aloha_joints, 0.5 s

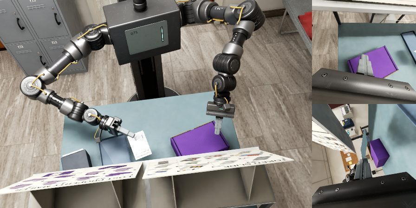R joints 80 64 -107 119 16 -6 -10, 580 -207 147, 67 73 -11, -14 -1 -99, 0. L joints 122 24 -126 91 -37 2 -46, 703 145 197, 57 -30 -77, -47 -88 -1, 0. Torso joints 680. Base. Camera 1204 -175 1279, -55 9 -83, 27 96 -8
[2.127, 0.420, -2.193, 1.593, -0.639, 0.030, -0.801, 0.00, 1.398, 1.124, -1.867, 2.076, 0.288, -0.107, -0.174, 0.00, 0.680, 0.000, 0.000, 0.000]

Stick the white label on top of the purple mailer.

[2.128, 0.420, -2.193, 1.594, -0.639, 0.031, -0.801, 0.00, 1.381, 0.840, -1.833, 2.037, 0.302, -0.343, -0.176, 0.00, 0.680, 0.000, 0.000, 0.000]
